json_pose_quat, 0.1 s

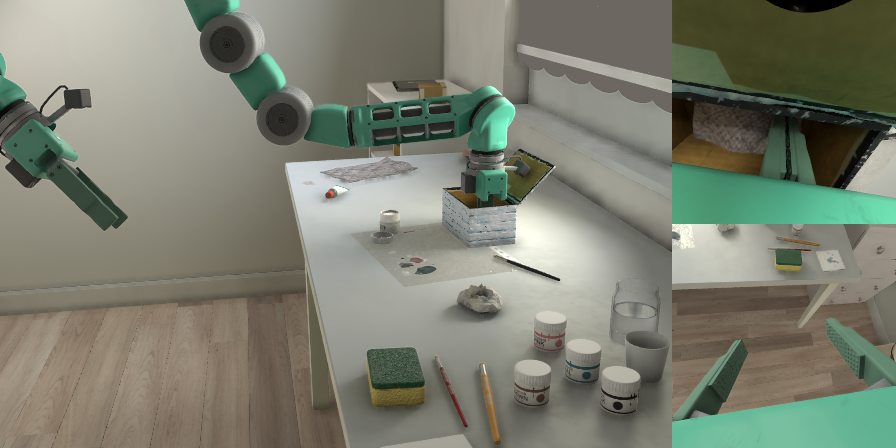R 412 -142 225, 50 46 -74, 84 -46 28, 104. L 362 619 6, 0 -1 -100, 86 -52 1, 2. Base. Camera 1324 -498 502, -75 59 -30, 62 78 -3
{"right": {"position": [0.412, -0.142, 0.225], "rotation": [0.057, -0.776, -0.517, -0.358], "gripper": 0.104}, "left": {"position": [0.362, 0.619, 0.006], "rotation": [0.004, 0.871, 0.492, -0.002], "gripper": 0.002}, "base": [0.000, 0.000, 0.000]}

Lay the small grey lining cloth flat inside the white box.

{"left": {"position": [0.357, 0.622, 0.001], "rotation": [0.004, 0.871, 0.492, -0.001], "gripper": 0.000}}
